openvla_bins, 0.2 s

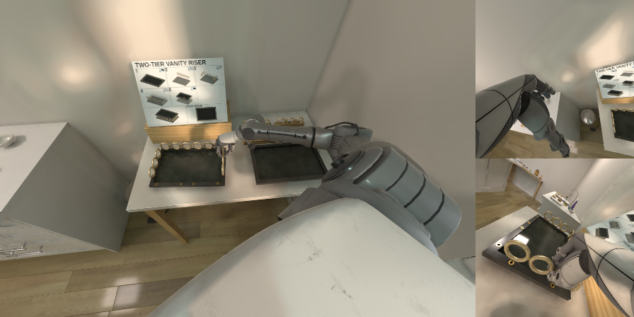R -72 -20 855, -18 60 78, -98 -14 -12, 1, tips 17 42 134, 25 59 135, 6 59 135, -11 54 131. L -478 -311 132, 0 61 79, 61 63 -48, 104, tips 9 10 133, 25 -112 135, 7 -113 135, -11 -113 131. Base. Head -38 52. Camera 1622, 0 -61 -79

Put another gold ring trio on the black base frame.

128 128 129 128 129 129 0 127 128 128 128 128 128 128 128 128 128 128 128 128 128 128 128 128 128 255 128 128 128 128 128 128 128 128 128 128 128 128 128 128 128 128 128
